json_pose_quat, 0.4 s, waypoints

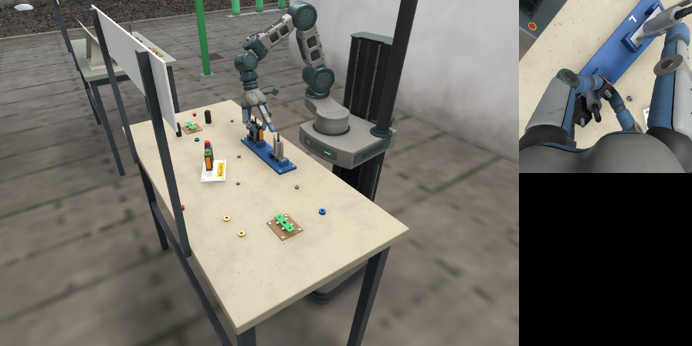R 328 -152 96, 4 33 -94, 99 -11 0, 16, tips 0 -18 156, 109 0 150, 0 17 157, -97 0 156. Base. Camera 1042 828 732, -48 -66 -58, -80 60 -2
{"arm": {"position": [0.328, -0.152, 0.096], "rotation": [0.111, -0.733, -0.659, -0.124], "gripper": 0.016, "thumb": [0.000, -0.018, 0.156], "index": [0.109, 0.000, 0.150], "middle": [0.000, 0.017, 0.157], "ring": [-0.097, 0.000, 0.156]}, "base": [0.000, 0.000, 0.000]}

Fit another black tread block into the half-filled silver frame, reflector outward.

{"arm": {"position": [0.329, -0.152, 0.096], "gripper": 0.029, "thumb": [0.000, -0.026, 0.157], "index": [0.113, 0.000, 0.148], "middle": [0.000, 0.025, 0.157], "ring": [-0.104, 0.000, 0.153]}}
